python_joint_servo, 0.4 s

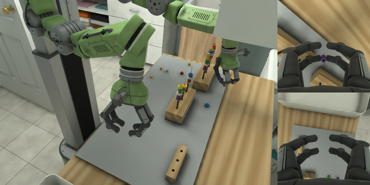R joints 14 -13 87 40 112 133 -80, 513 -386 208, 6 -33 -94, -98 -18 0, 24, tips 18 -21 130, 18 20 131, -18 20 130, -18 -20 130. L joints -9 45 26 19 142 99 -72, 707 132 102, 14 11 -98, 63 -78 0, 10, tips 18 13 131, 18 -13 130, -18 -13 131, -18 14 131. Torso joints 791. Base. Camera 713 -689 649, -36 68 -64, 88 47 0
right.servo_j([0.246, -0.219, 1.514, 0.705, 1.956, 2.326, -1.393])
right.gripper.move(0.024)
right.move_thumb(0.018, -0.021, 0.130)
right.move_index(0.018, 0.020, 0.131)
right.move_middle(-0.018, 0.020, 0.130)
right.move_ring(-0.018, -0.020, 0.130)
left.servo_j([-0.156, 0.790, 0.448, 0.331, 2.474, 1.736, -1.255])
left.gripper.move(0.010)
left.move_thumb(0.018, 0.013, 0.131)
left.move_index(0.018, -0.013, 0.130)
left.move_middle(-0.018, -0.013, 0.131)
left.move_ring(-0.018, 0.014, 0.131)
torso.move(0.791)
base.move(0.000, 0.000, 0.000)

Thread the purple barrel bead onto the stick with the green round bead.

right.servo_j([0.247, -0.221, 1.516, 0.707, 1.957, 2.327, -1.394])
right.move_index(0.018, 0.020, 0.130)
left.servo_j([-0.268, 0.781, 0.560, 0.334, 2.327, 1.970, -0.989])
left.move_index(0.018, -0.014, 0.131)
left.move_middle(-0.018, -0.011, 0.129)
left.move_ring(-0.018, 0.010, 0.130)
